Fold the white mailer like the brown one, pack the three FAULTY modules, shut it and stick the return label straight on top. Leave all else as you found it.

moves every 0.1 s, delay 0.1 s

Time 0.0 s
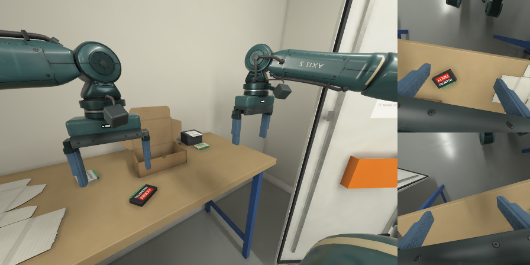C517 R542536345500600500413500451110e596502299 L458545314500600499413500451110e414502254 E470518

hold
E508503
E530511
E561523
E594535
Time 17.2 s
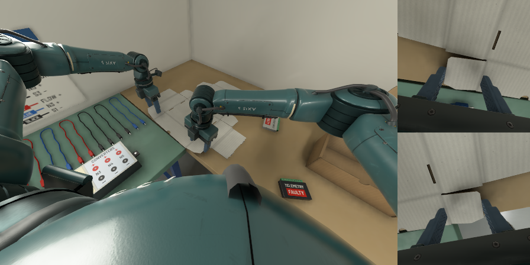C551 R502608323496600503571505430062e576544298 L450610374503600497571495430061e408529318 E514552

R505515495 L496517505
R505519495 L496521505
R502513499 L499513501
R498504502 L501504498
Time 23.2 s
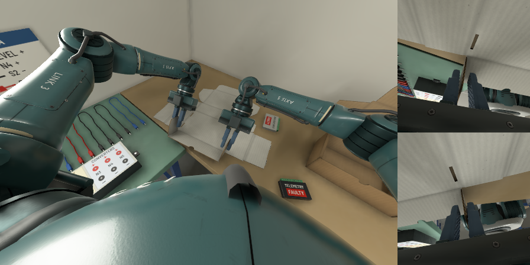C551 R526604315469579447586500449018e595555288 L479606343468579447586500449020e443532328 E514552

R500501500500500500537 L500500500500500500535
L500500500
hold
R500500500
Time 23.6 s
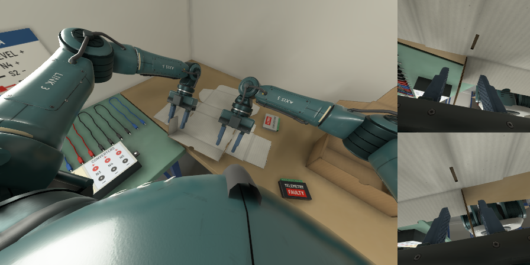C551 R526604315469579447586500449054e594556288 L479606343468579447586500449056e443532329 E514552

hold
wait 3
R502500502502500499500 L501500503502500499500
R510500512513500493500 L505500515512500493500
R520500524523500487500 L510500530523500486500
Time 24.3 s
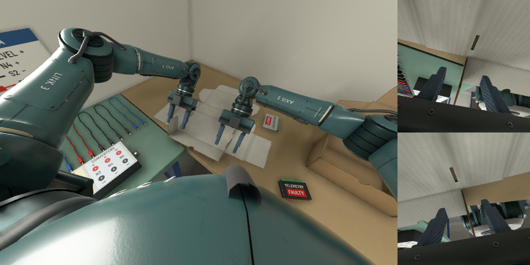C551 R527604315469580448586500449060e595555288 L479606343469579448586500449060e443532328 E514552

R531499532527500486500 L512499543526499483500
R540500537526501488500 L513499553523499483500
R545501540522501492500 L513501558518499486500
R546502542518501494500 L513502560515499488500
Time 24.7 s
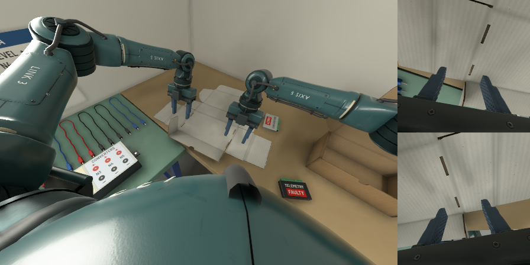C551 R539604328486597481586503449060e602547286 L484606361490597478586497449060e435528327 E514552

R541504540512500495500 L514505555511500491500
R537505538509500496500 L515506551508500493500
R526505527506500498500 L512505535505500496500
R511503511 L505503514
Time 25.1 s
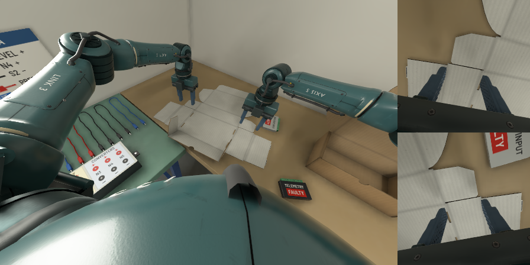C551 R558605345493600501586507449060e605545283 L490608385505600495586493450060e445535329 E514552

L501501503
hold
hold
R500500500
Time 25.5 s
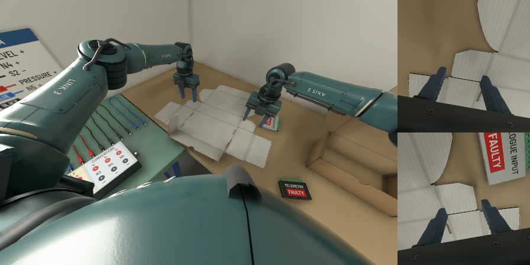C551 R560606348494600504586507449060e605545283 L491608389506600496586493449060e449537329 E514552

R500502501 L500502500
R501511503 L502512501
R502519504 L503521502
R502520503 L503520502
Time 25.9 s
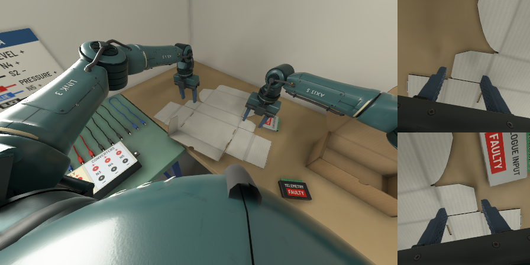C551 R560608349494600504586507449060e605546284 L492610389506600497586493449060e450538329 E514552

R500514501 L502513501
R499507500 L501507499
hold
R499504500500500500500
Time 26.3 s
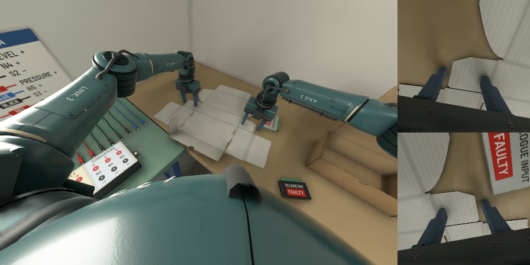C551 R561613350494600504586507449060e604549284 L492616390506600497586494449060e453542329 E514552

hold
hold
R496501501 L503502498
R494499503 L505501497
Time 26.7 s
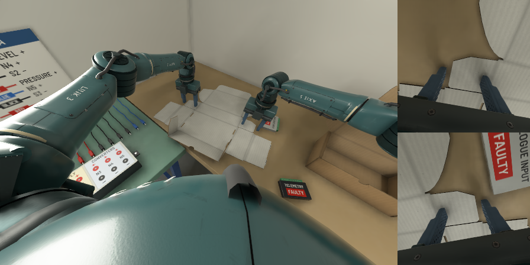C551 R561613350495600504586506449060e603549285 L492616390505600497586494449060e453542329 E514552

R492499504 L507500495
R493499504 L508500495
R496499503 L506499497
R496496502 L506497497
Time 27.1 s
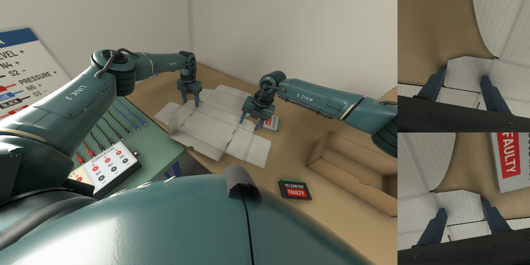C551 R559613351495600503586506449061e602549285 L494616388505600497586494449060e453541329 E514552

R495490502 L506491497
R493485503 L507486496
R491481504 L509483495
R490483504 L509485495
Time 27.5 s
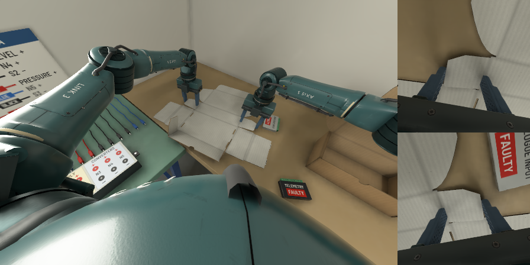C551 R559610351495600503586505449061e601547286 L494612388504600497586495450061e452539329 E514552

R498499500 L502500498
R506515495 L495515503
R506519496 L495519503
R502514499 L498513501
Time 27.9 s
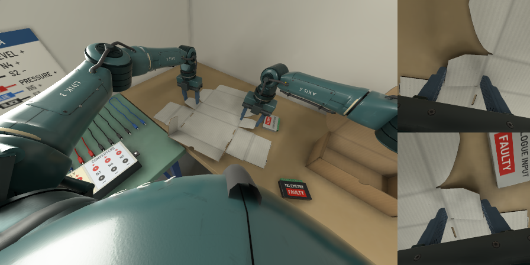C551 R559609351495600504586506449060e602547285 L494612388505600497586494449060e452539329 E514552

R498505501 L502505499
R496497502501500501500 L504498498500500499500
R494486504503500504500 L506487496498500495500
R490478505505500508500 L510478494495501491500
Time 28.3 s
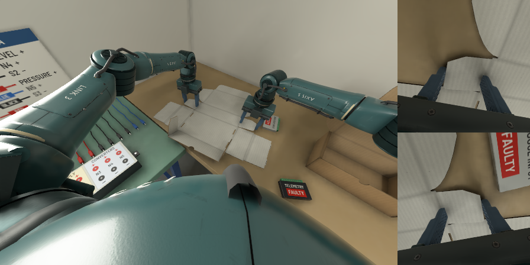C551 R559612351494600504586507449060e602548285 L494615388506600497586493449060e452541329 E514552

R484474508506500511500 L516475491494501490500
R478475512506500511500 L522476488493500490500e498490501
R473480516506500510500 L527481484493500490500e500493500
R472486517506500509500 L528487484495500490500e499496501
